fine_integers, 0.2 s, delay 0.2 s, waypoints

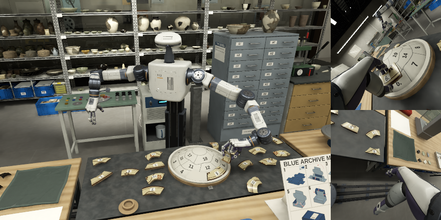R 449 -370 206, -34 0 -94, 94 -1 -34, 96, tips 15 -12 123, 23 106 124, 6 106 125, -10 40 66, -21 39 60. L 476 485 98, 24 -39 -89, -10 90 -43, 38, tips 15 -19 124, 24 -73 125, 6 -72 125, -10 -42 56, -22 -42 51. Base. Camera 1601 515 849, -86 -31 -40, -33 94 -2
44867,-36983,20628,-20369,-20276,3637,9600,1510,-1228,12299,2328,10555,12428,618,10631,12533,-976,4020,6622,-2135,3916,5954,47630,48526,9771,-2292,28470,-6228,3804,1494,-1945,12416,2374,-7310,12536,632,-7189,12530,-996,-4222,5614,-2165,-4151,5129,0,0,0

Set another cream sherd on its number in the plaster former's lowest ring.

44791,-37025,20617,-20330,-20262,3633,9600,1492,-1200,12307,2311,10563,12425,619,10632,12533,-1033,4068,6588,-2092,3917,5962,47501,47751,6484,-2293,28502,-6129,2385,1584,-3151,12213,2327,-6693,12438,620,-6561,12324,-1043,-4175,5662,-2078,-4024,5256,52,-2,10
